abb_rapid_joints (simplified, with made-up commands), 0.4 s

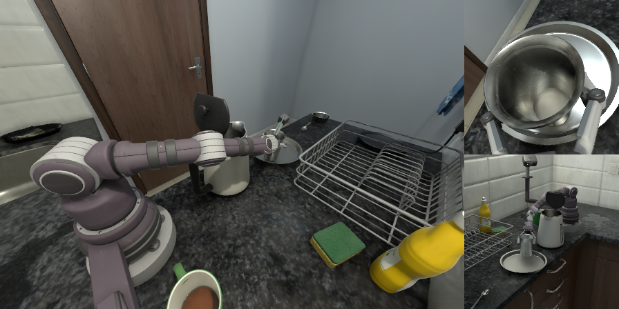R joints 27 89 46 39 -8 21 118, 502 -1 82, 77 40 -50, 46 -89 -1, 67. Camera 57 -274 401, 53 60 -60, 75 -66 0
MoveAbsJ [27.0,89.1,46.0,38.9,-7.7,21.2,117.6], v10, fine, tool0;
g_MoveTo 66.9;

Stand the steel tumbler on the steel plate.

MoveAbsJ [26.3,90.8,45.5,38.1,-7.5,19.4,117.1], v30, fine, tool0;
g_MoveTo 57.8;
